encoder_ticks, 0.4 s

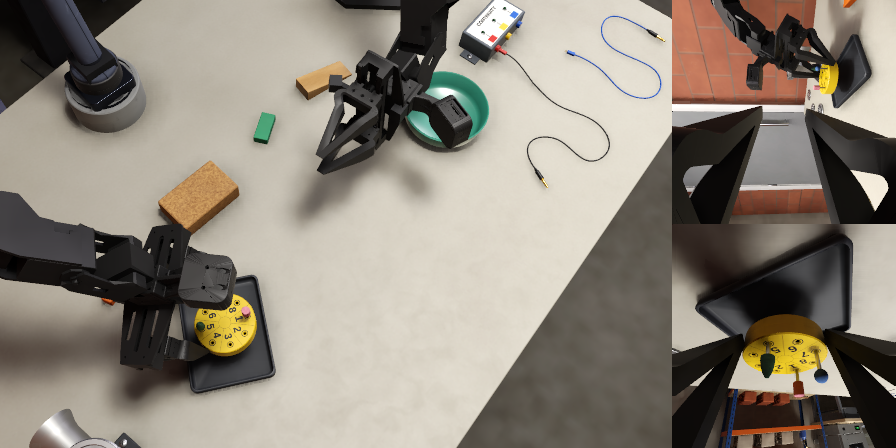R joints 52 13 113 -10 26 22, 355 -113 53, 35 33 -88, -63 78 4, 65. L joints 36 14 133 130 65 -67, 335 96 146, 18 -98 -4, 3 4 -100, 34. Camera 600 -196 807, -28 33 -90, 70 71 4
2644,2192,3337,1930,2345,2299,65,2458,2207,3559,3529,2783,1283,34

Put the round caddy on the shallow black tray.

2644,2215,3358,1919,2305,2311,62,2458,2206,3559,3529,2783,1283,34
